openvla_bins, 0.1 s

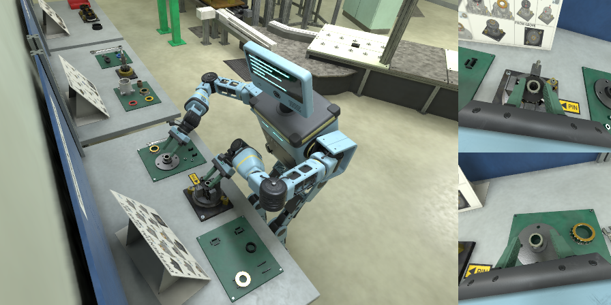R -315 -8 1521, -60 80 5, -67 -53 51, 60. L -92 131 1326, -69 71 13, -52 -61 61, 36. Base. Camera 1134, 5 -72 -69

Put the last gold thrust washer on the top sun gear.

128 128 128 128 128 128 140 128 127 127 128 128 128 84 128 128 128
